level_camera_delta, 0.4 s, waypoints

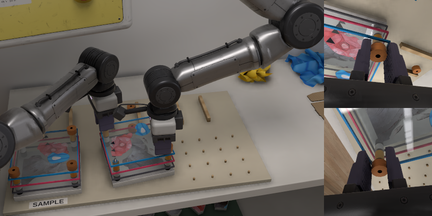R -1 721 814, 0 100 0, -11 0 99, 24. L -151 721 905, 0 100 0, -39 0 92, 22. Base. Camera 1628, 0 60 80, 100 0 0

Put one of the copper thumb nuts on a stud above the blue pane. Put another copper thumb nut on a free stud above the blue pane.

R506501512500615500477 L500501500500613500478
